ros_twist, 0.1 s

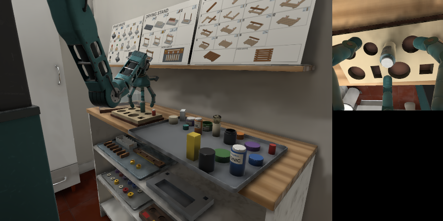R 500 125 77, 8 7 -99, -77 -62 -10, 93, tips 0 -55 152, 47 27 152, -47 27 152. Camera -217 -525 287, 79 55 -25, 57 -82 -1

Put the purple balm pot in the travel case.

twist: {linear: {x: -0.001, y: -0.014, z: 0.023}, angular: {x: 0.00, y: 0.00, z: 0.00}}
gripper: {position: 0.093}
thumb: {thumb_x: 0.000, thumb_y: 0.000, thumb_z: 0.000}
index: {index_x: 0.000, index_y: 0.000, index_z: 0.000}
middle: {middle_x: 0.000, middle_y: 0.000, middle_z: 0.000}
